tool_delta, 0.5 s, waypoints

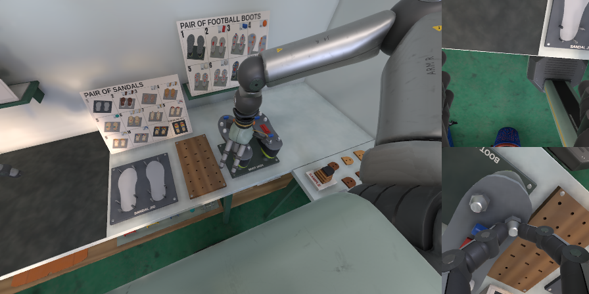R 71 510 370, -1 100 0, -46 0 -89, 7, tips 0 -16 146, 23 103 128, 0 9 144, -23 103 128. L -539 329 147, 0 100 0, 93 0 36, 126, tips 0 76 145, 23 -74 147, 0 -74 147, -23 -74 147. Base. Head -21 53. Camera 661, 0 80 60, 100 0 0

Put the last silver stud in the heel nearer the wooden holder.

R500498502500500620493t500503499i500500500m500488495r500500500 L501500500500500500500 B500500500
